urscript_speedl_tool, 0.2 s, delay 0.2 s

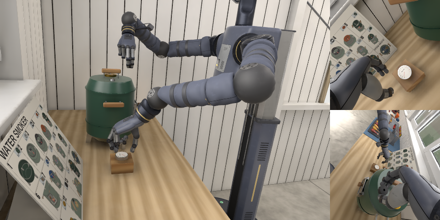R -147 146 1117, 1 100 0, 9 0 -100, 20, tips 15 29 124, 24 63 125, 7 63 125, -10 42 56, -22 42 50. L -110 392 771, 0 100 1, 100 0 1, 40, tips 15 -19 125, 23 -74 125, 7 -74 125, -10 -40 66, -22 -40 59. Base. Camera 1251, 3 30 95, 100 -8 0

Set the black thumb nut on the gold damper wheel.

speedl(in_tool([-0.148, 0.017, 0.056, -0.01, -0.02, -0.31]), a=5) # right
rq_move(241) # right
set_thumb([0.005, 0.003, -0.003]) # right
set_index([0.000, 0.000, 0.000]) # right
set_middle([0.000, 0.000, 0.000]) # right
set_ring([0.000, 0.000, 0.000]) # right
set_little([0.000, 0.000, 0.000]) # right
speedl(in_tool([0.000, 0.000, 0.000, 0.00, 0.00, 0.00]), a=5) # left
rq_move(150) # left
set_thumb([0.000, 0.000, 0.000]) # left
set_index([0.000, 0.000, 0.000]) # left
set_middle([0.000, 0.000, 0.000]) # left
set_ring([0.000, 0.000, 0.000]) # left
set_little([0.000, 0.000, 0.000]) # left
set_base([0.000, 0.000, 0.00])
